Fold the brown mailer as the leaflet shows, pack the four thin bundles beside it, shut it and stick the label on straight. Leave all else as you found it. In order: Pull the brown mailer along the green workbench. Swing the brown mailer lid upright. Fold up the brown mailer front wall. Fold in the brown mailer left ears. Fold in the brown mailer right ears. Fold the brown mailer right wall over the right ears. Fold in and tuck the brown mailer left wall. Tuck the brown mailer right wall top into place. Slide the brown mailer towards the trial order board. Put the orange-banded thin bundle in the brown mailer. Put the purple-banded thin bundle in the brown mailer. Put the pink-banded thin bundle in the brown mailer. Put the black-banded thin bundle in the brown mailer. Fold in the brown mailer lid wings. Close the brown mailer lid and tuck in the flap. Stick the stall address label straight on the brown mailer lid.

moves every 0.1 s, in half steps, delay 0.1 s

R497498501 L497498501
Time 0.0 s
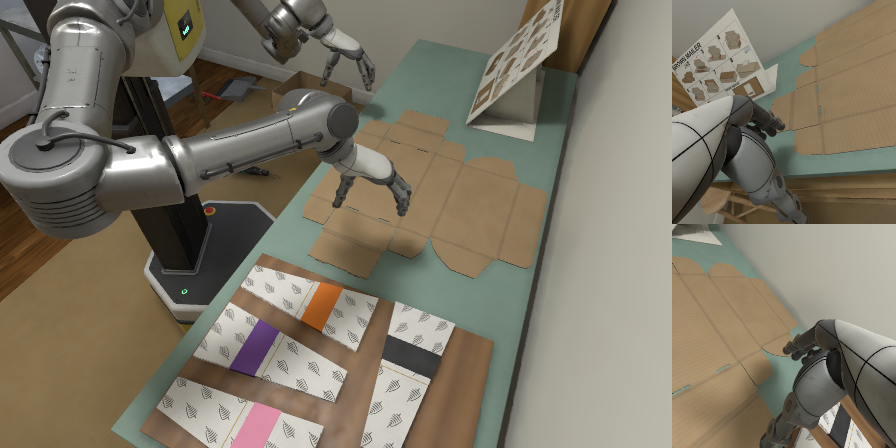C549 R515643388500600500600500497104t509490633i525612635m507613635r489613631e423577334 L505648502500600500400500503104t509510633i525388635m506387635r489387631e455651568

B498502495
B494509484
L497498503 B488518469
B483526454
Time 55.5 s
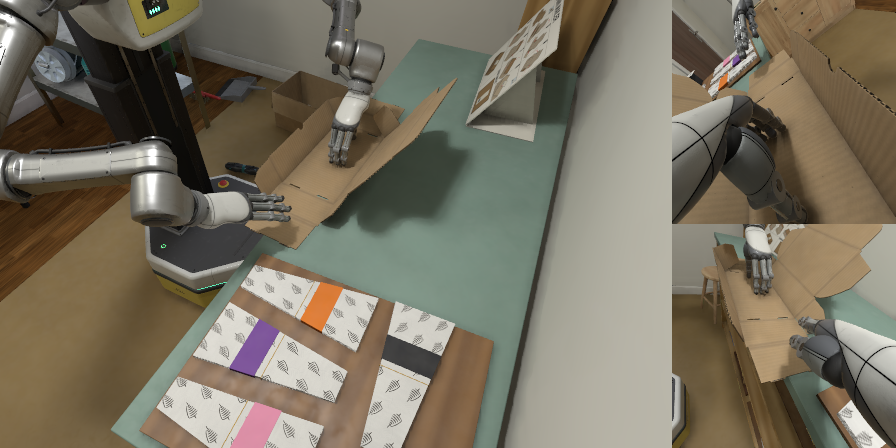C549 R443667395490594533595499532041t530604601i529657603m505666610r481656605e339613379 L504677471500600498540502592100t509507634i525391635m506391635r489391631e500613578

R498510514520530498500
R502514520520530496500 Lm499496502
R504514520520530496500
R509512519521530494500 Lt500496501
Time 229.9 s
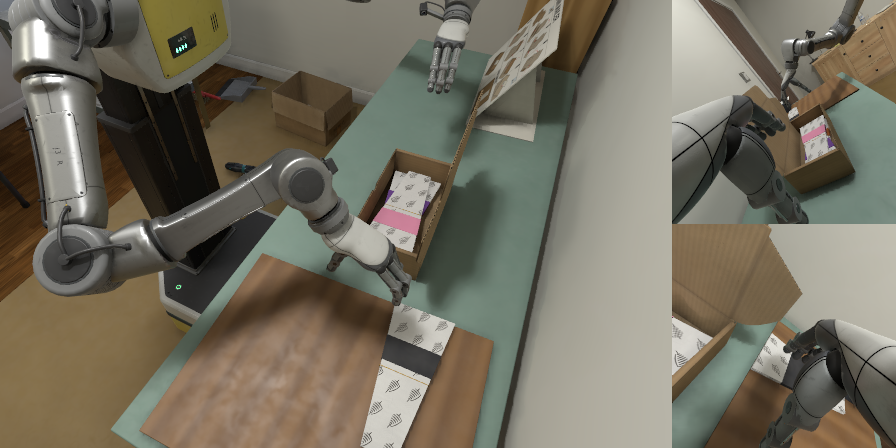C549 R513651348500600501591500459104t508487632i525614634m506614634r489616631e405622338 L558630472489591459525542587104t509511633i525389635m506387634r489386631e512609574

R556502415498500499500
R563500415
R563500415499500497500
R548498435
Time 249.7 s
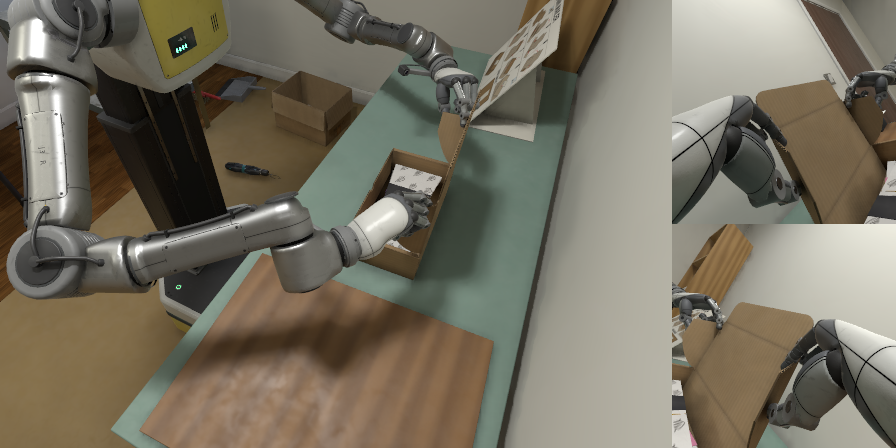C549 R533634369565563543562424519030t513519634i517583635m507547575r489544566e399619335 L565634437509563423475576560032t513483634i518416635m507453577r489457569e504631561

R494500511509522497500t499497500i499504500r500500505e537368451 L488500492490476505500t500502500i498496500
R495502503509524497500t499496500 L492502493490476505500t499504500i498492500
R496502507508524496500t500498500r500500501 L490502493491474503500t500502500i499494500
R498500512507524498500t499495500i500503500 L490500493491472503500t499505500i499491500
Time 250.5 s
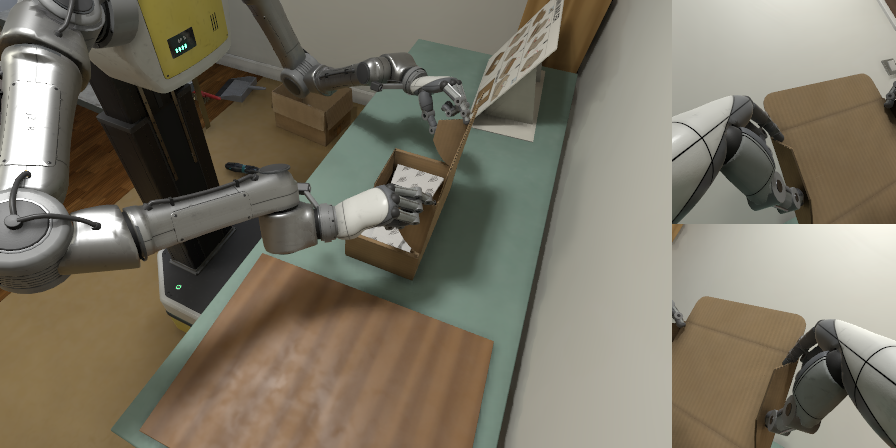C549 R533634373581554523558420486041t512510634i517589635m507547580r489543572e406595326 L561634434534554423452580535045t512491634i516406635m507453580r489457571e470661532

Lt501477498i502525498m500500496r500500497
R501498504t500503500i499497500m500500499r500500499 Lt503464493i503536493
Rt500511500i499490500m500500497r500500497 Lt502472494i502530494m500500497r500500497
Rt501519499i500482498m500500496 Lt500484497i500520496m500500497r500500497
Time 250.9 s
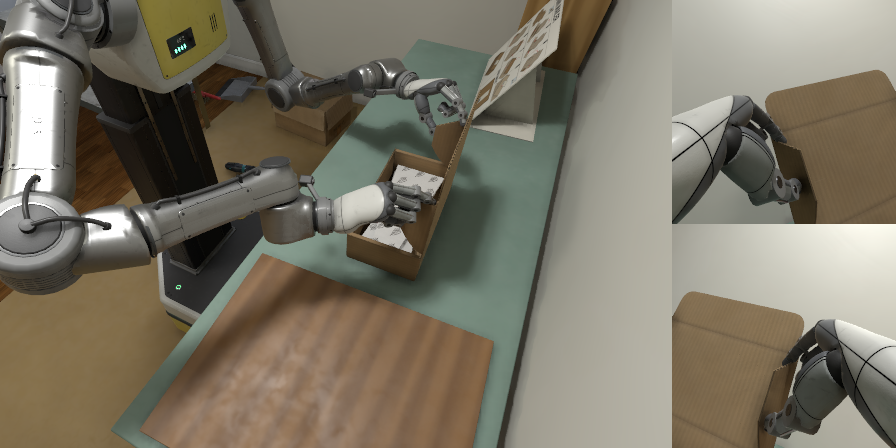C549 R533635374583552518555419480044t512508634i517590636m507547580r489543571e408597327 L561633433541552425449581528024t514475633i518418635m507453577r489456569e462664522

Rt501522498i501479497r500500497 Lt498498500i499511498m500500497r500500497
Rt501515498i500488498m500500497r500500497 Lt498504501i498505499m500500497r500500497
R500502500502500501500t500507499i499495499m500500497 Lt498506501i499502500m500500497r500500497
R500502494497488503500t499501500i499499500m500500499r500500499 L510508507504512499500t497509502i498499501m500500499r500499500e545486556
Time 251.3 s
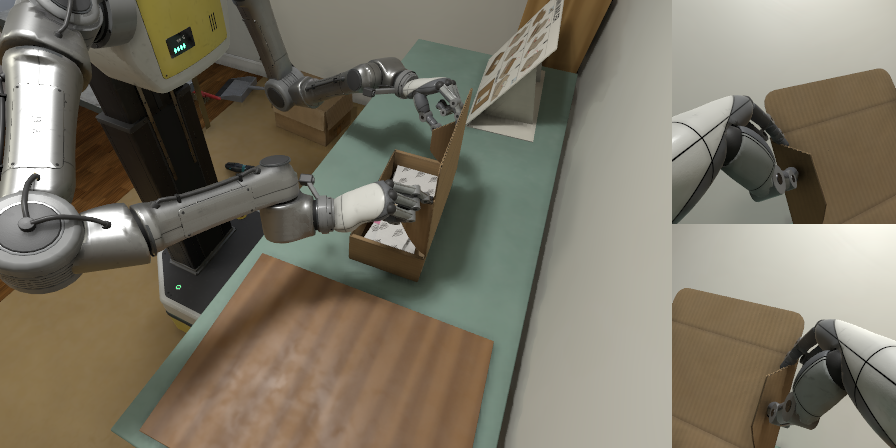C549 R534634374583552518555419480026t514521634i519581635m507547576r489544567e408597327 L560633433541552425449581529013t516468632i519423634m507453573r489456565e462664522

R497500489491474503500t499497500i498500500m500500503r500500503 L513506512509526497500m500500505r500500504e596464614
R497500489486466504500t498491500i498505500m500500506r500500505 L512504514512534495500t498509501i498495500m500500507r500501506e615440633
R495500488486466504500t499495501i498501500 L510502514514534494500t499504501i498500500m500500507r500501506e619416628
R497498489489470503500t499493501i499503500 L508500513513530493500t499507501i498497500e609406608
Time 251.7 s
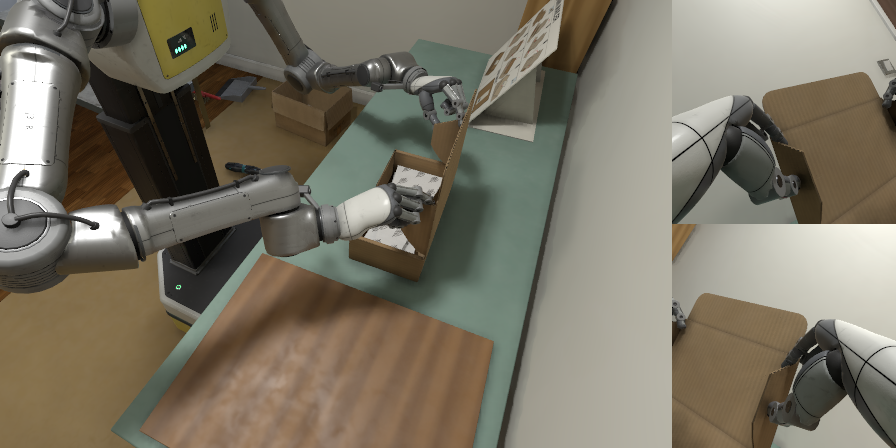C549 R533634372578556528559420495030t514519633i517585635m507547578r489543569e406594325 L561634434530555422458581541025t514477634i518418636m507453576r489457568e478657541

R498496493491476501500t499492500i500505500 L507500511508526494500t499509500i499494500
R499500489491482501500t498490500i500507500e496526507 L506500508508522496500t498513499i499490499
R499500489492484499500t499496500i500501500e521470494 L505498506508520496500t500504500i500499500
R499496496494484498500t499496500i500502500 L503496503506518495500t500502500i500499500
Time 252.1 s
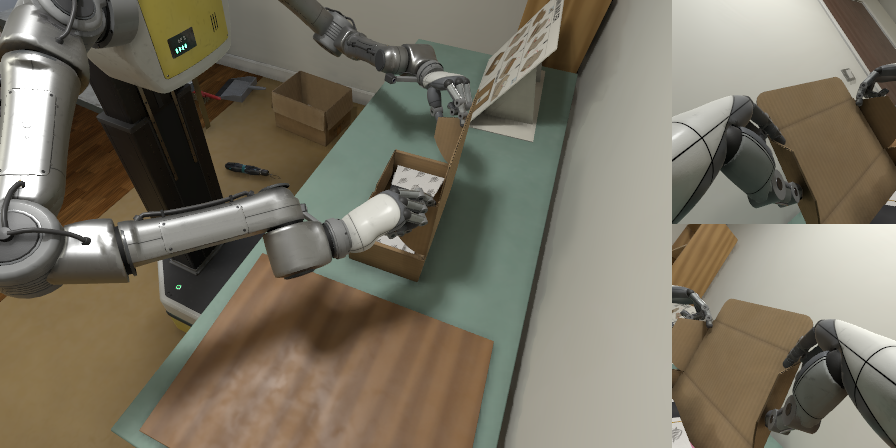C549 R533635370570561537561422514043t512510634i516591635m507547580r489544571e402599326 L563634436518560422471579554039t512487634i516412635m507453580r489457571e498637560

R498496499496484499500t499497499i500502500 L504498499505516497500t500502500i501497500
R497498497494486500500 L508500507505514497500t499504500i500494500e604308516
R497496495494486500500i500503500 L510498514506512495500t500501500i500498500e575344496
R500496494492480499500t500501500 L505494510506520494500t500502500i500497500e557378474
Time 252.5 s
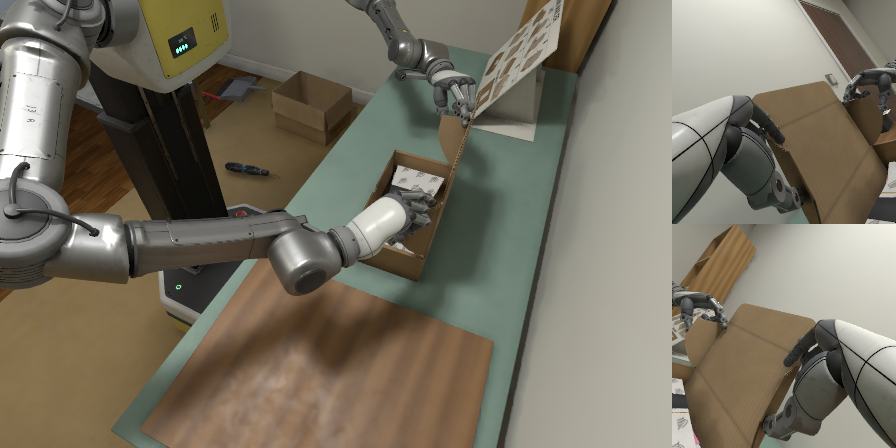C549 R533635369565563542558423525049t511505634i516593635m507547580r489544571e407589324 L564635436511562423480578560045t512491634i516408635m507453580r489457571e519605568

R503496490488472498500 L508494507509530490500
R494484486491476503500t500501501i500502500 L507482517512526495500t500502500i500496500
R479462479499488510500 L501462530511512506500i500498500
R476448478506498514500 L498450533507504513500
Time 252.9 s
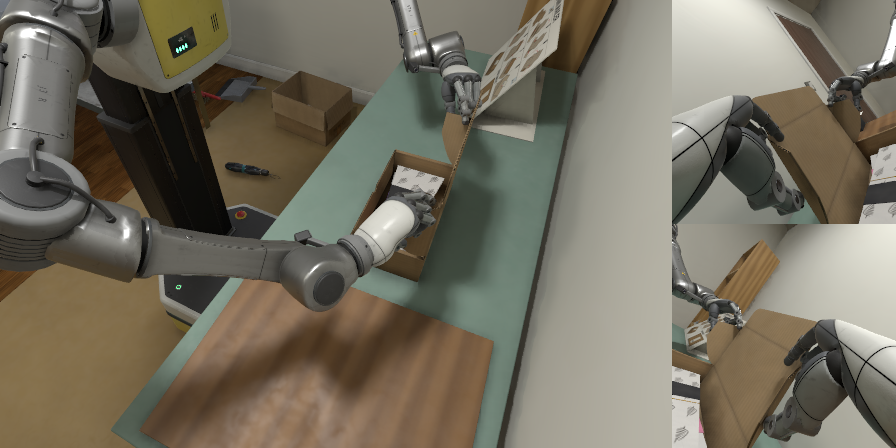C549 R533634367557566548553425539049t511506634i516595635m507547580r489544571e416578324 L566633439501566425494575566048t511493634i516405635m507453580r489457571e528581563

R483450482513502519500 L501450523504500520500
R499458485518502522500 L511458512504498528500
R510466482524502524500t500498500 L518466504502496534500t500501500
R517468486526502523500 L522468497501498536500t500500499
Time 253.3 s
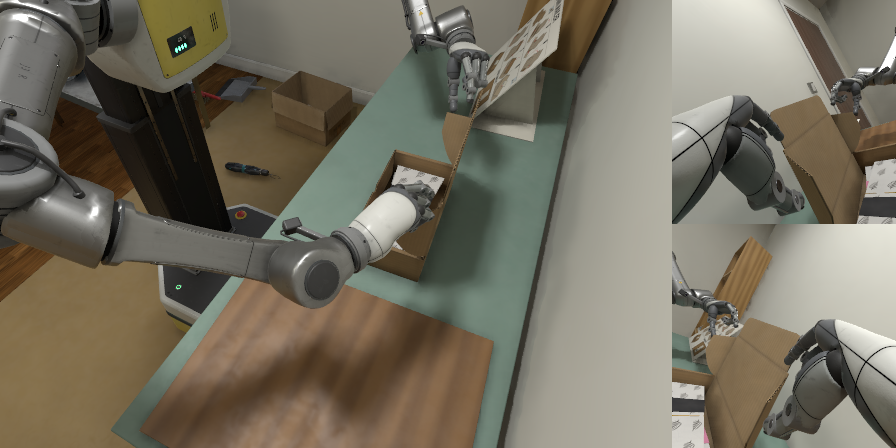C549 R529623362548569554563430533050t511506634i516596635m507547580r489544571e414567323 L567623445491569428483570569049t511494634i516404635m507453580r489457571e528570565

R519466491527500521500t500504500i501494500m500500499r500500499 L519468491500502534500t500501500i500501500
R524464497526494517500t500500499i500499500m500501500r500500501 L518464483495506530500t500498500i500502500
R532462504526486510500t500502500i500498500m500501500r500500501 L519464473490512526500t500494500i500507500
R540470513523484505500i500499500m500500501 L516470463489518522500t500498500i500502500
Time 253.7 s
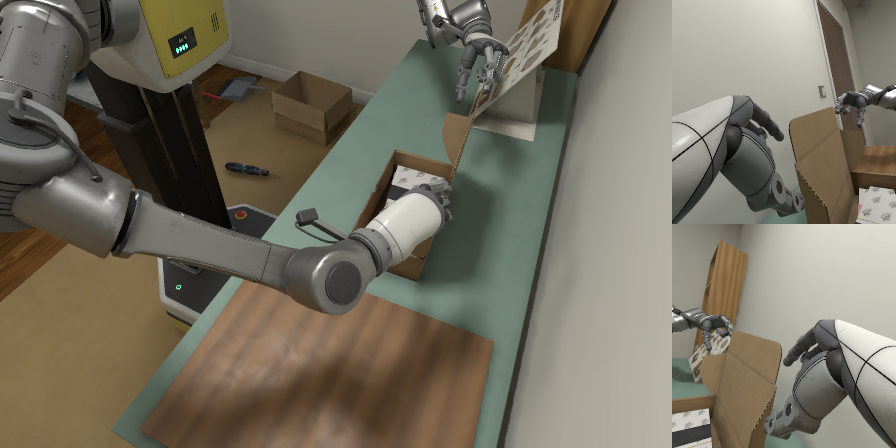C549 R533616361536563568574436520047t511507634i517593636m507547580r489544571e421562326 L571616442473563428467564569049t511494634i516405635m507453580r489457571e531563558

R541480523520484502500t500508500i500490500m500499499r500500498 L508480454488518517500t500497500i500503500
R532494537513486498500t500501500i500499500m500499500r500500499e564524531 L495494450489514509500i500499500e520518431
R524510550506490495500t501502500i500501500 L480510450492510499500t500501500i500501500e516526442
R517524558499494491500t500501500i500503500r500500501 L468524448495506494500t500498500i500501500e511534453
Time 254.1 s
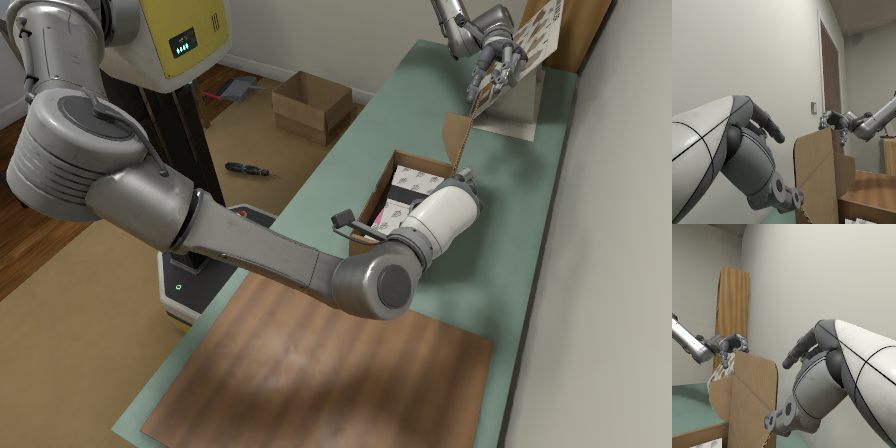C549 R542612366526553581573434520041t512510634i516588636m507547580r489544571e435566331 L572612433456553427467566568043t512490634i516409635m507453580r489457571e536565544

R516532562495494490500 L464532447497504491500t500496500i500506500e507536458
R510526547496496492500i500499500 L472524462497502491500t500501500i500501500
R503512522 L486512483t500499500i500502500
Li500498500
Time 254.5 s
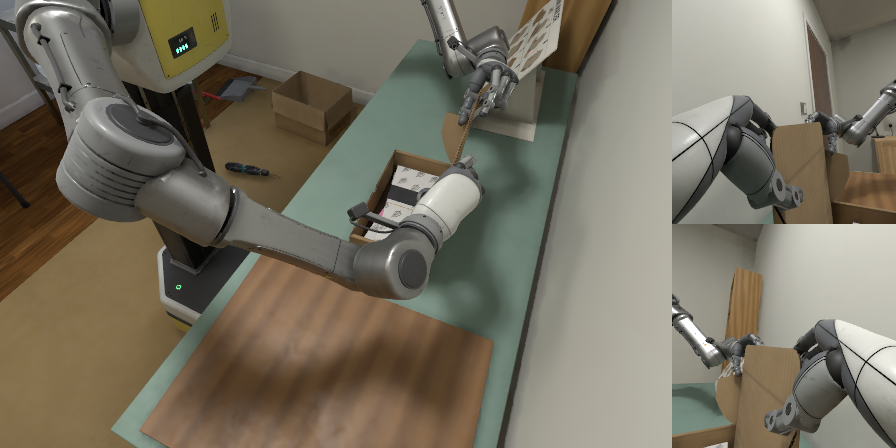C549 R546618377525553581568431524042t512511634i516591636m507547580r489544571e441571335 L566617422456553428474569567039t512488634i516412635m507453580r489457571e537571537

Lt500499500
Rt500498500 L497498503t500502500i500501500
R498498499496496492500t500501500i500498500 L495498503498502493500t500499500i500501500
R497500501490488480500t500502500i500496500 L490498505494504479500t500498500i500504500
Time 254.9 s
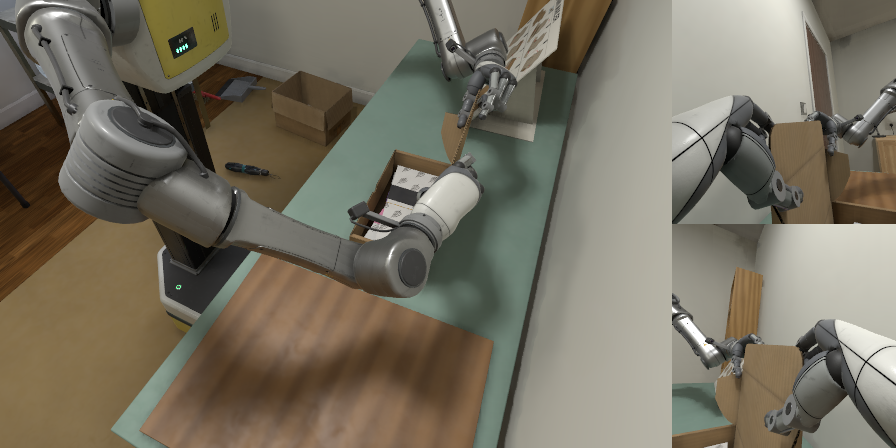C549 R546618378525553581568431524041t512511634i516590636m507547580r489544571e441571335 L566618422456553427474570567041t512489634i516411635m507453580r489457571e537571537

R494498505486488472500t501514499i501485499m500500498r500500498 L487498507491504470500t501489499i501511499m500500498r500499498
R489498507483492467500t500498500i500499500m500501500r499500500 L486498506487504467500t500499500i500501500m499500500r500499500
R484498505483496467500t500499500r500500501 L485498508488502465500t500501500i500499500m500500501
R484498505483500467500t499498500i499505500m500500501r500500501 L483498507488500465500t500502500r500500501
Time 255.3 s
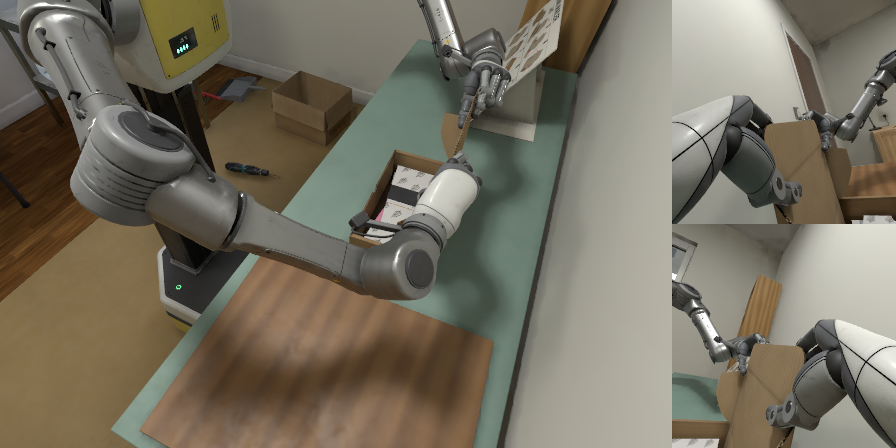C549 R546618378530556577551422536029t513518634i517580635m507547579r489544570e442574336 L564618422465556425490578562031t513483634i517419635m507453579r489456570e537573539

R484498505484500465500t500499500i500502500 L484498505488500465500i500498500
R486500506484500465500i500498500e491510495 L486500504488500465500t500501500i500499500e498514506
R487502507483500467500t500506500i500493500m500500499r500500498 L488502505488500465500t500499500i500502500e498514506
R487502507483500467500t501511499i501488499m500500496r500500497 L486502506488500465500t500500501i499500500e498518508
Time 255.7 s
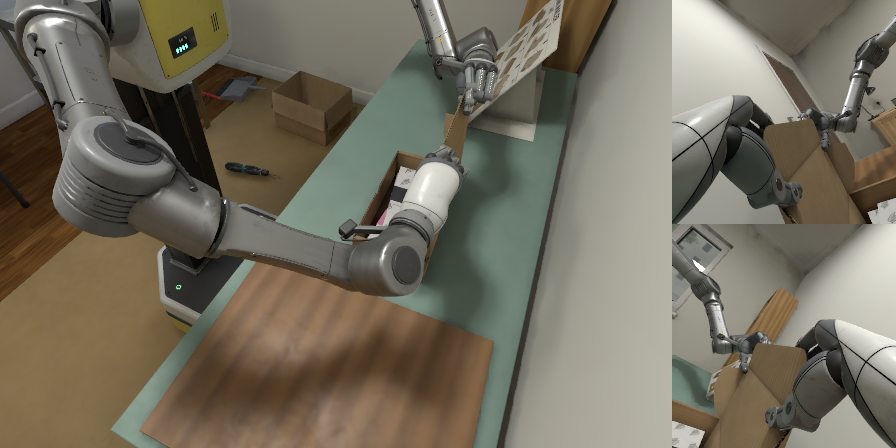C549 R543618379542557571533418546036t513515634i516586635m506547580r489544572e437575333 L562618423479557421510582556034t513484634i516414635m507453580r489456571e535576544

R486504506483500467500t501516498i502484498r500500497 L486504506489500463500t500498500i500502500e494518511
R486504506481502467500t501513498r500500497 L484504505491500463500t500493500i500506500m500500498r500500499
R486506506481502467500t500508499i501491499 L486504506491498463500t501487498i502513498m500500496r500500497
R486508506481502467500t499501500i500496500m500500502r500500501 L488504505489496463500t501481497i502518497
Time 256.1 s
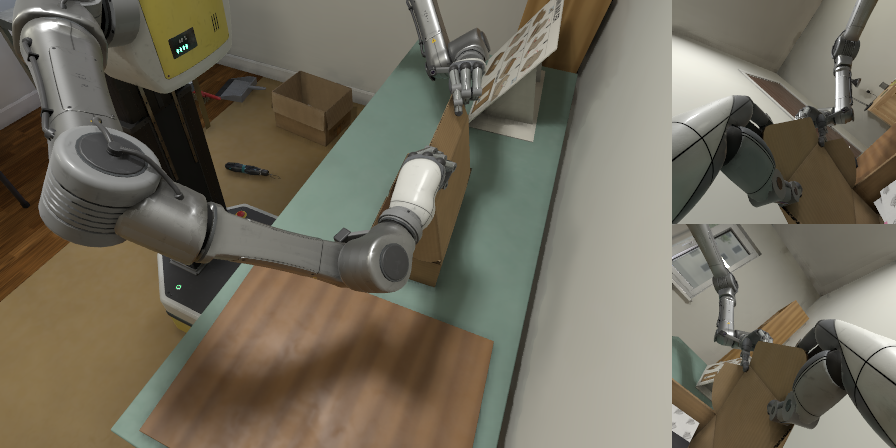C549 R541619380559553562511419558022t514524633i516578635m506547576r489544568e433577331 L560619424496553415534580548032t513483634i516416635m507453580r489456571e534579548

R488508505481502467500t499494501i500504500r500500504 L490506505489496463500t501485498i502514498m500500496r500500497
R490508505481504467500t499497501i500501500 L490508505490496465500t500495499i501506499m500500497r500500497
R490508505481506467500t499492501i501504500m500500503 L490510505490496465500t499499500i501503500r500500498
R490508505481506467500t499494501i501501500m500501504 L488508505489494463500t499501500i500501500m500500502r500500501
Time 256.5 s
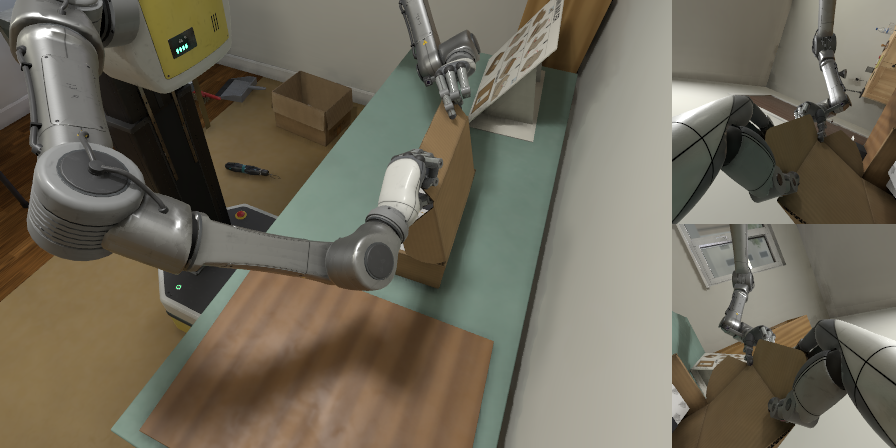C549 R540621380572545553494428569021t515526633i516580635m507547578r489544571e428582329 L559621425512545411554572544017t515472633i517424635m507453575r489456567e532584552

R492508504481504467500t498490500i501503500e489522501 L491510503489494463500t499507501i500495501m500500505r500500505e491528508
R492510504479504466500i501501500e491520501 L491510503491496463500t499504501i499498501m500500506
R492512504479506466500t498490501e489524501 L493512502492496464500t499507501i500495501m500500502
R493512502479506468500i501501500 L493512502495494463500t499504500i500499500m500500502
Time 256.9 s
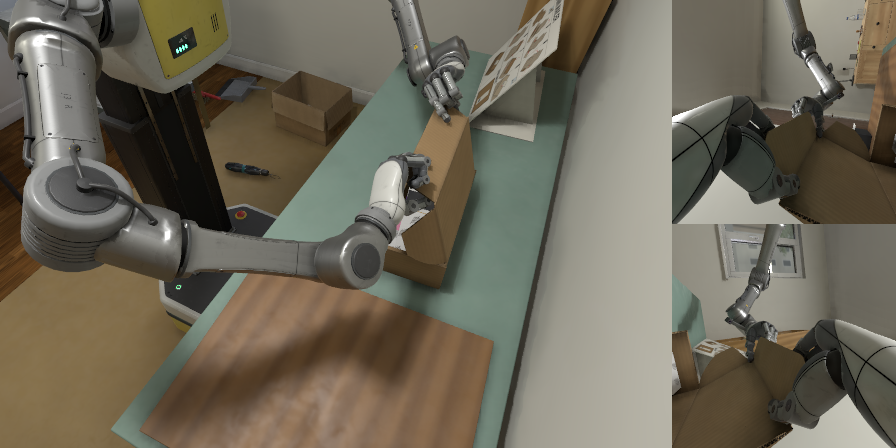C549 R539623381583533544481442579025t514524633i516582635m506547581r489544571e424586328 L558623425526532409570558541022t514476634i516421635m507453579r489456570e529590555

R495512503476506469500t499498501i500499500m500500499 L493510502495494463500t499505500i500497500
R495512503476504471500t500505500i501494500m500500497r500500499 L495510503497496463500t499504500
R495510503481502479500t500510498i501490499m500500496r500500497 L495508503498498472500i501498500
R497504501490502491500t501510498i502488498 Lt499504500i501498500
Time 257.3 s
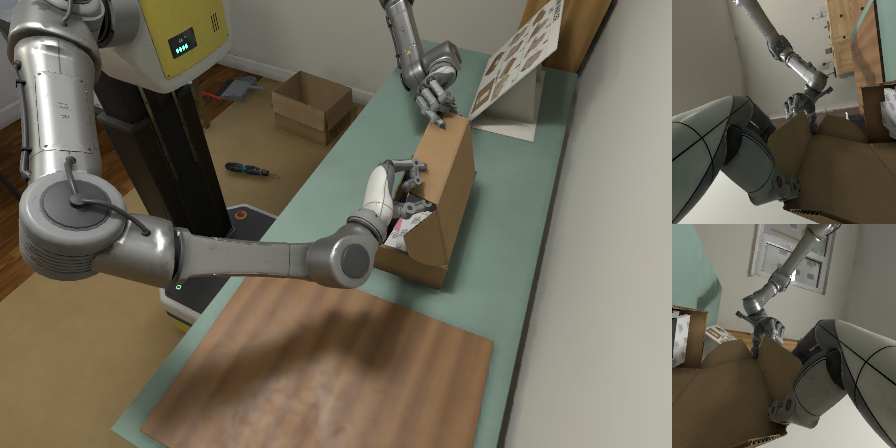C549 R538625381591519536473461588026t514523634i515582635m507547580r489544571e420591328 L557625425537519409582538542026t514478634i516419635m507453581r489456571e527596557

Rt500506499i502491499m500500497r500500497
Rt500501500i502493500r500500497 Lt499505500
R497496501506498508500t499500500i501494500m500500498r500500498 L499494502501500509500i501498500
R500490500515496519500t499498500i501496500m500500501r500500501 L502488501503502524500t499506501i501498500
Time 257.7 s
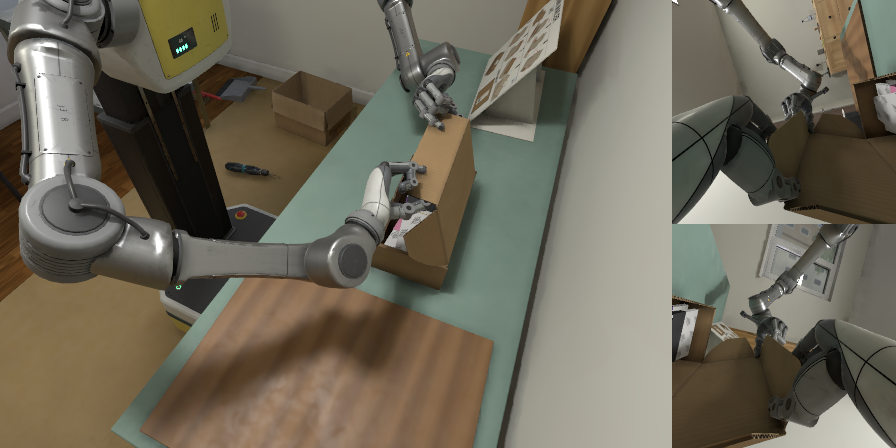C549 R538626381592517535472466590022t515526633i515581635m507548576r489544567e420592328 L557626425538517409584535542026t514479634i516419635m507453581r489456571e527597557

R503486499521496528500t499494501i501500500m500500502r500500505 L502484501504504533500t499506501i501498500
R501486498522496530500t499497501i501499500 L502484501506506535500t499506501
R501486498521496532500t499495501i501502500m500500502 L502486501508504536500
R503486499521496532500t500499500i501499500m500500502 L503484499508504536500
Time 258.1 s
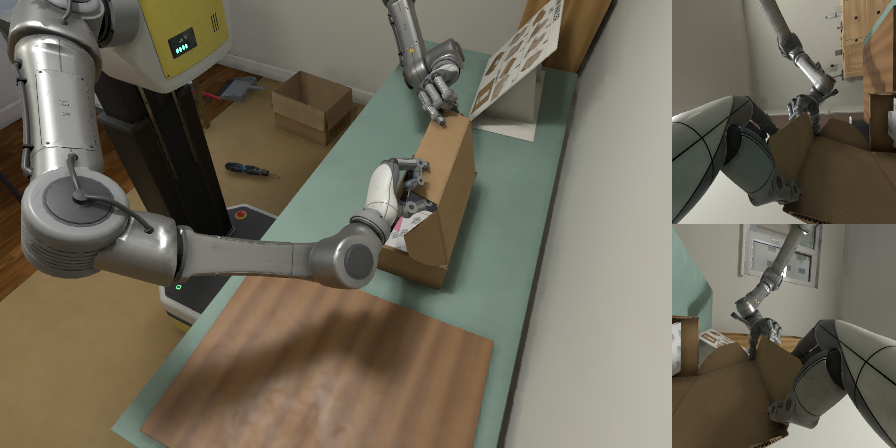C549 R539624381587527541477449583026t514522634i515581636m507547577r489544570e422589328 L557623425531528409575552541032t513482634i517416635m507453581r489456571e528593556

R503484499521496532500t499497500i501502500m500500503 L503484499508504536500i499500500
R502486501521496534500t500500499i501499500m500500503e528472505 L503488499509504537500t501494499i500504500m500500499
R503486499519496531500t500497500i501503500 L505488497509502537500t501487498i500509499m500500497r500500498e512472481
R504486499519498531500t500500499i500500499m500500502 L504488499508502536500t501483497i501513498m500500496r500500497e513472479
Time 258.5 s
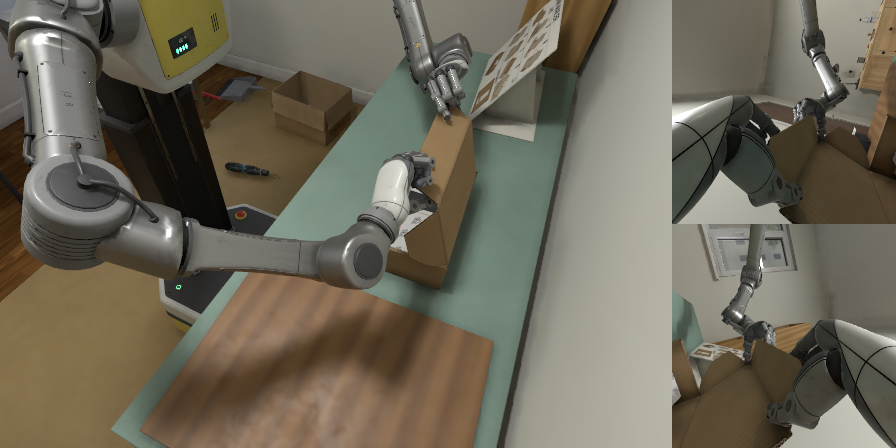C549 R539622381577541549490432572029t513520634i516583636m507547580r489544571e425583328 L558621425518541411559568543033t513485635i517417635m507453581r489456571e531587554

R504488499519500531500t500497500i500503499 L503488499508500536500t500490498i500508498m500500498e509480484
R503490499519500531500t500499500i499500500m500500499 L503490499509500537500t499499500i500501500m500500501r500501500
R503490499519500531500t500497500i500502500 L504490499509500537500t498510501i499492501m500500502r500500502
R504490499519500531500 L504492499509500537500t498513502i500488502m500500502r500500503
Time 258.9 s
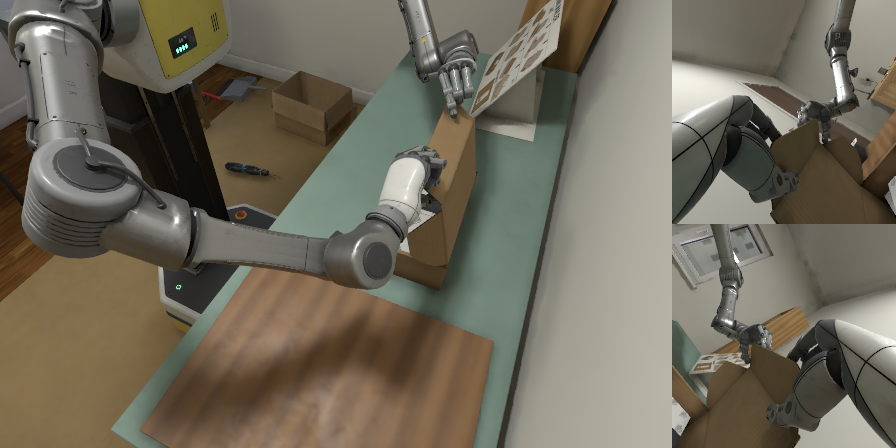C549 R540620380566550557507421561032t513518634i517585635m507547581r489544571e429579329 L559619424505550413539579547015t515471632i517426634m507453577r489456568e532582552

R503492499514502523500i500501500 L503492499507498525500i500489501m500500502
R500496500505502510500 L500496500503498511500i500495500
L497496501499500502500i500499500
Lt500501500i500501500
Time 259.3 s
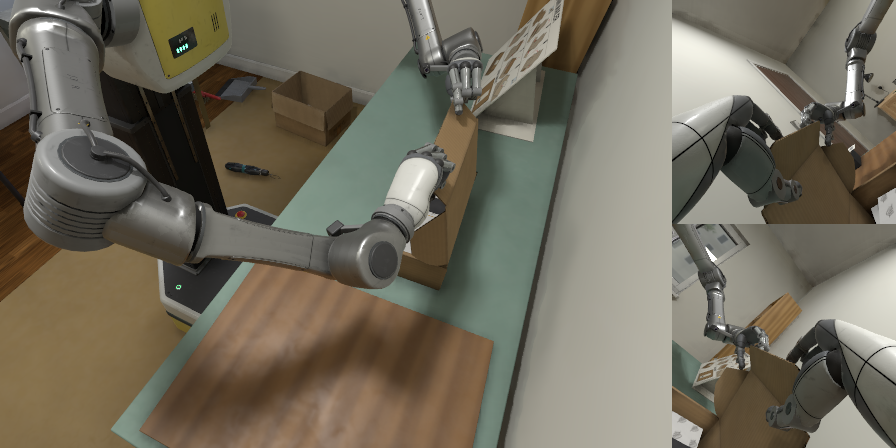C549 R541619380557554562522417552034t513516634i516585635m507547580r489544571e430576330 L560619424495554416522583552034t513483634i516413636m507453580r489456571e533579550

hold
R496502501495500490500 L496502501497500491500
R491508501488498477500 L491510501493502477500
R487514502485496468500 L489514503489506467500
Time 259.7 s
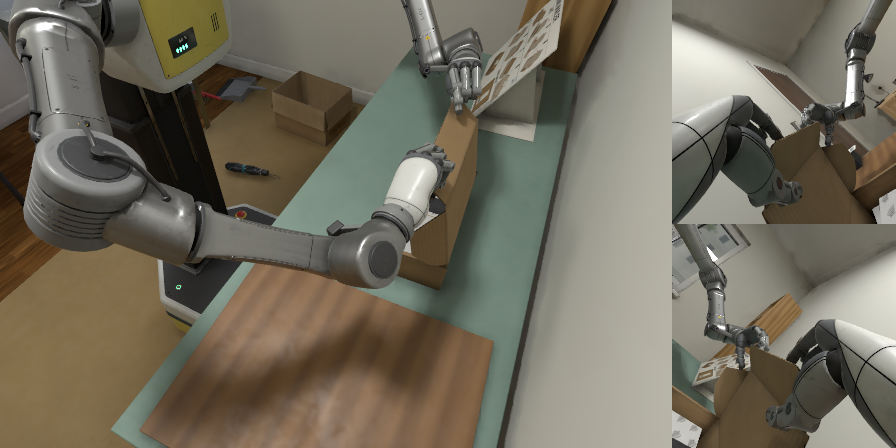C549 R541619380559553561519418554034t513516634i516585635m507547580r489544571e430577330 L560619424496553415525583551034t513484634i516414636m507453580r489456571e533580550

R487518502484496465500m500499500 L489516503488506465500
R489516503483498467500 L489516501486504464500e499522491
R488516505483498467500 L491516501488504465500
R488514505483498467500t500502500i500498500 L491514503488504465500t500498500i500502500
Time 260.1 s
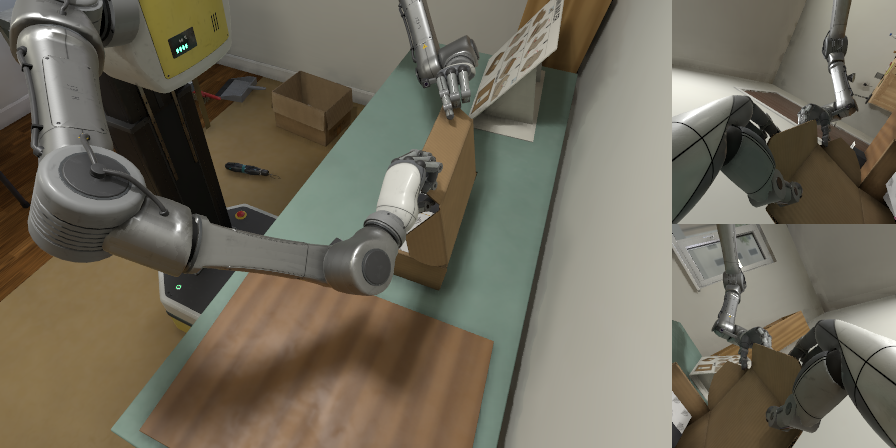C549 R539622380569545556498423564034t513516634i516585635m507547580r489544571e428582329 L558622424506545411548577542034t513484634i516414636m507453580r489456571e532585550

R488514505483498467500t500508500i500492500m500500498r500500499e501522504 L488512505488502465500t500493499i500507499m500500498r500500499
R487514507483500467500t501514499i501486499m500500496r500500497e497524503 L488512505488498465500t501488498i501513498m500500496r500500497
R490514505485502468500t501519497i502481497e492526504 L489510503488498465500t501484497i501516497
R491514503486504466500t499496500i500502500m500500502r500500501e492528504 L491512503487496467500t499504501i500497501m500500502r500500501
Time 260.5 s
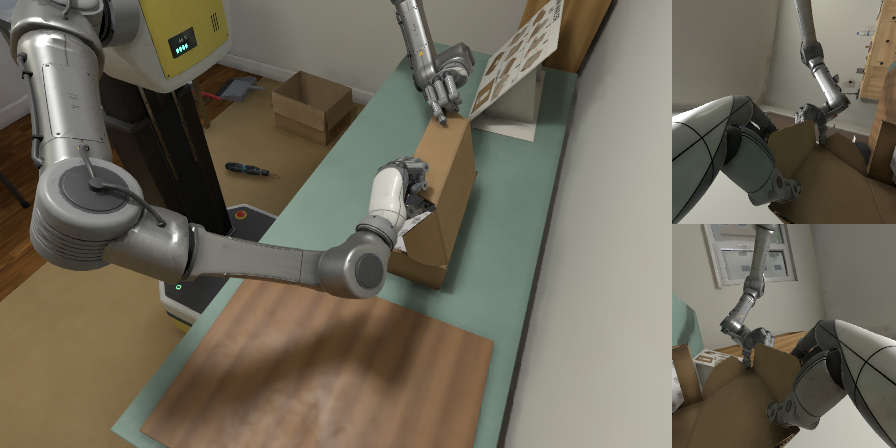C549 R537625381579534551480436574025t514523634i516581635m507547578r489544570e426587329 L557625425516533407568565535025t514478634i516420635m507453578r489456570e531590551

R493514502486506466500t499493501i500502500m500500502 L493512502487494467500t499506501i499494501m500500502
R493516502483506467500t498488502i500507501m500500502 L493514502487494467500t498510502i499489502m500500502
R494514505483506467500t500497501m500500501r500500501 L494512500487494467500t500502500i500496501m500499501
R494514505483508467500t500498500i501503500m500500502 L495512503487492467500t500501500i501496500
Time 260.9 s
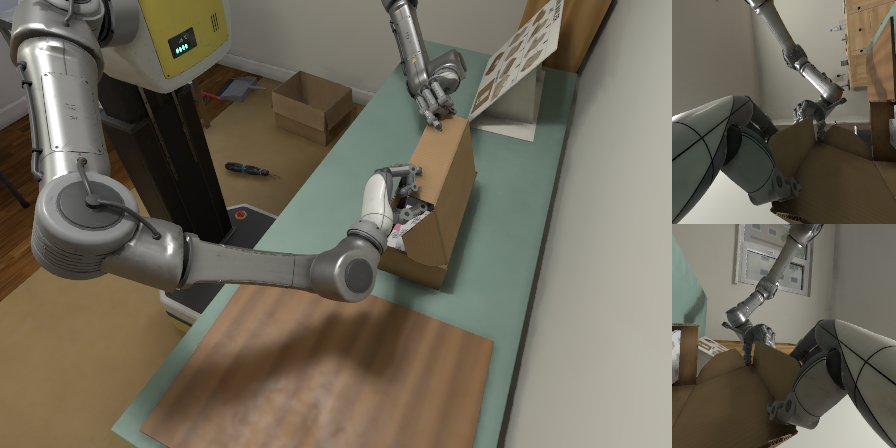C549 R536627381588519545469451582026t514522634i516581635m507547579r489544571e422593330 L555627425526519405581548532027t514479634i516418635m507453579r489456571e528597553

R496516505483508467500t500501500i501501500 L497512503488492465500i500502500
R497516503483506467500t500499500 L497512501488494465500i500503499
R497516501481508469500t500501500i501501500 L500512500490492465500i500501500
R499514502478508470500i501500500e498520508 L500512500492492464500t500499500i500504500
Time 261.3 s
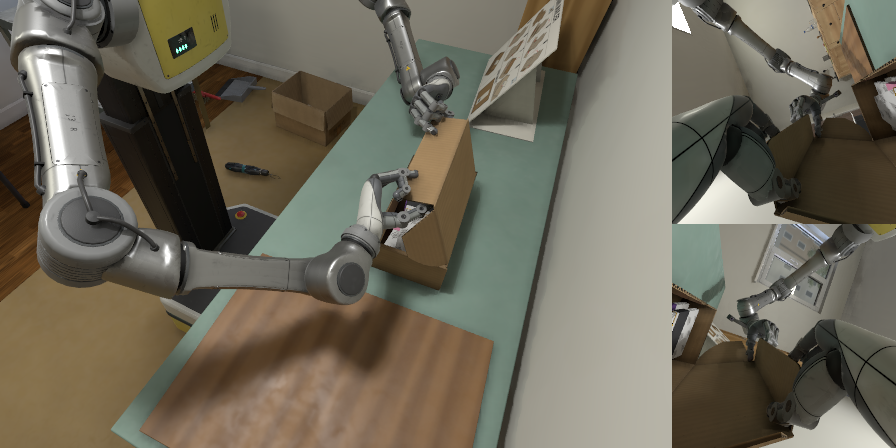C549 R536629381592502538464471589029t514521634i516584635m507547581r489544571e420599331 L555629425534502406590529533029t514480634i516416636m507453580r489456571e525604554

R499514504477508472500t500506499i501494499m500500499e500516506 L500512500494492465500t500497500i501505500
R501512503483508480500t501513498i502487498m500500496r500500497 L500510500498492474500t501490498i502512498m500500497r500500498
R499506502492504491500t501519496i502480497 L499504502t500501500i501502500m499500500r500501500
Rt499495501i500500501m500500501r500500501 Lt499503501r500500501
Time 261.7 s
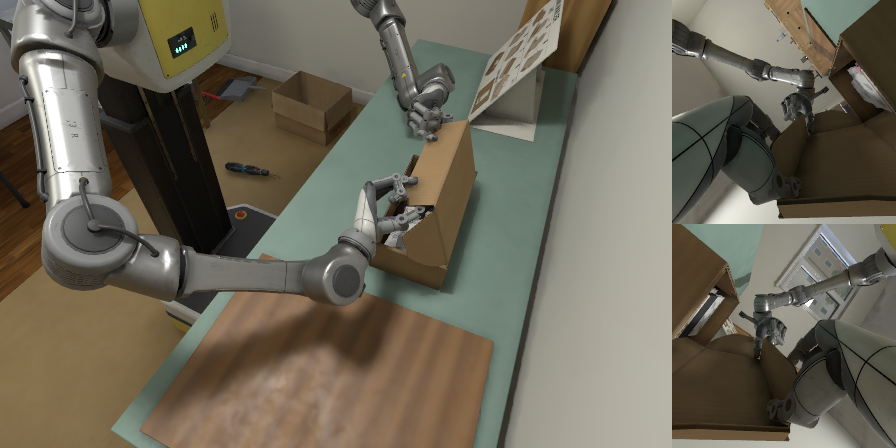C549 R536632381594488533466491593022t515526633i516580635m507547579r489544571e418603332 L556632425539488409592508538024t514476634i516420635m507453579r489456571e523609555

Rt498490502i500502501m500500502 Lt499505501m500500502
R498496499504498508500t497485502i500505501 L497496501501502509500t500503501i500499500
R497490501513494519500t499495500i501500500m500500501 L497490501503506522500t500499500i500500499e513478493
R497486501519492527500t500497500i501503500 L497486501506508533500t500501500i500498500
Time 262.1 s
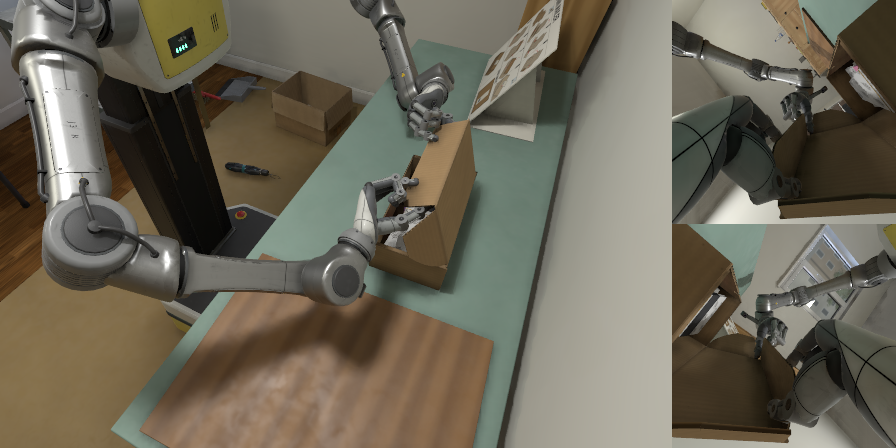C549 R536631381593489534465490593025t514522634i516580636m507547579r489544571e418603332 L556631425539490408592509538027t514479634i516420636m507453580r489456572e523609555

R497486501520492529500t500502500i501501500 L497484501506508535500t500499500i500499500
R499486502520494529500t500499500i501503500 L497484501506508533500t500502500i500498500
R499486502519494531500t500501500i501501500 L500484500508506534500t500500499i499500500
R502484501518494531500t500498500i501503500 L502482501510504535500t500502500i500499500
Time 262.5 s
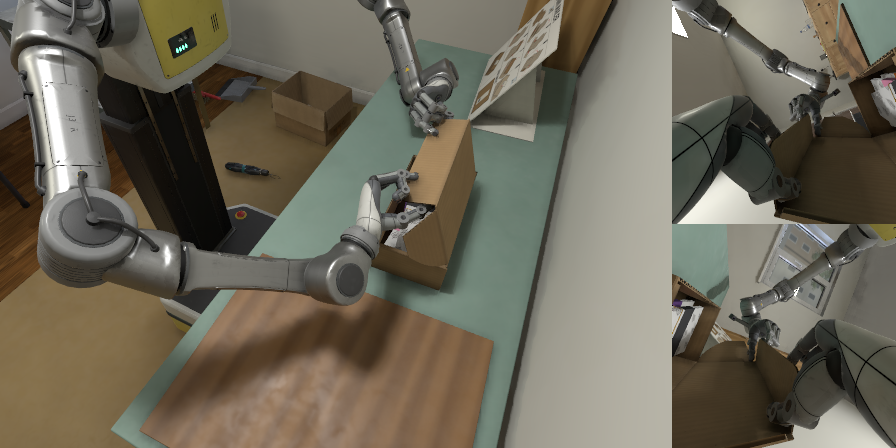C549 R536629381592503538465469588028t514520634i516582636m507547580r489544571e420599331 L556629425534504406589531533028t514480634i516418635m507453580r489456572e526603554

R503484499518496531500t500499500i501501500 L502484501510504535500t500501500i500501500
R504484499518496531500t500498500i501502500 L503484499510504535500t500502500i501499500
R504484499518496531500i500501500 L503484497510504535500t500500499i501500500
R504484499518498531500e519472500 L505484497511504533500t500501500i500498500e515468486
